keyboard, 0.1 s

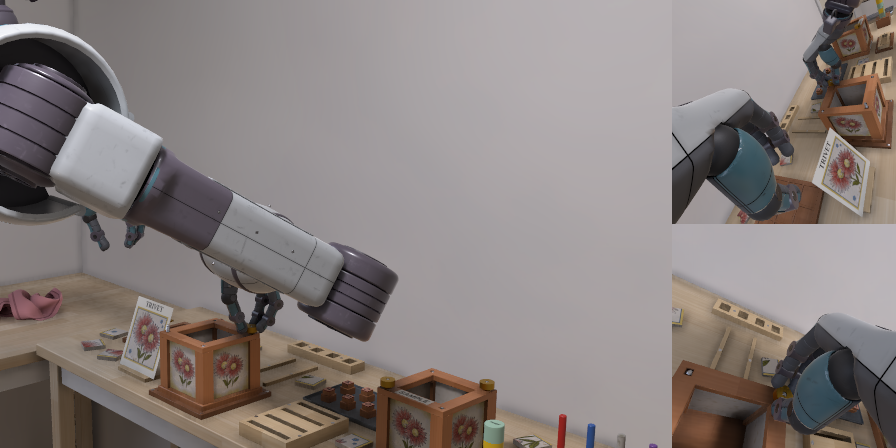R -160 500 1631, 2 100 2, 85 -3 53, 12, tips 21 42 153, 34 74 154, 8 76 154. L -462 381 1821, 17 98 -1, -98 17 7, 36, tips 22 -30 153, 34 -86 155, 9 -86 154. Base. Camera 652, 0 18 98, 100 -2 0

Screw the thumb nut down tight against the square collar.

R> x12 thumb -1 -9 3 index 1 5 2 middle 0 5 2
